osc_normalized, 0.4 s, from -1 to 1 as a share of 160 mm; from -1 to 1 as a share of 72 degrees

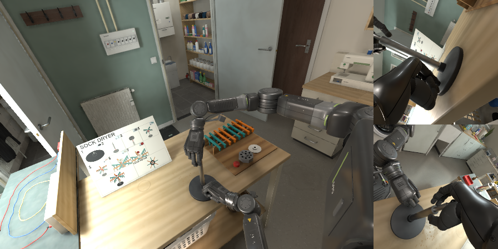R 495 -66 202, 0 1 -100, -27 96 1, 25, tips 15 27 124, 23 67 125, 6 67 125, -10 40 66, -22 39 60. L 456 -30 21, 63 22 -74, -75 41 -51, 0, tips 21 -44 80, 17 -50 125, 6 -43 75, -10 -40 66, -22 -38 60. Base. Camera 168 351 758, 55 -62 -56, -81 -57 -15

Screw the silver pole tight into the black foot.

[0.004, 0.000, 0.001, -0.007, -0.003, -0.331, 0.70, 0.005, 0.038, -0.001, 0.000, -0.024, 0.001, 0.000, -0.029, -0.005, 0.000, 0.000, 0.000, 0.000, 0.000, 0.000, 0.000, 0.000, 0.000, 0.000, 0.000, 0.000, 1.00, 0.000, 0.000, 0.000, 0.000, 0.000, 0.000, 0.000, 0.000, 0.000, 0.000, 0.000, 0.000, 0.000, 0.000, 0.000, 0.000, 0.000, 0.000]
